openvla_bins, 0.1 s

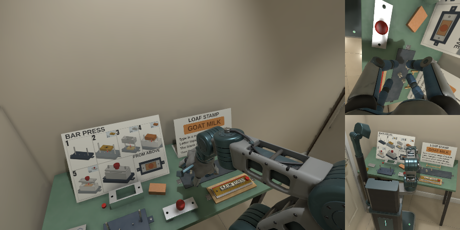R 90 232 679, -9 61 79, 17 -77 61, 33, tips 0 -26 158, 26 0 157, 0 26 157, -51 0 158. Base. Camera 1476, 0 -85 -53

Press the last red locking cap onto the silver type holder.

107 130 125 131 125 123 52 128 128 128 128 128 128 128 128 128 128 128 128 128 128 128
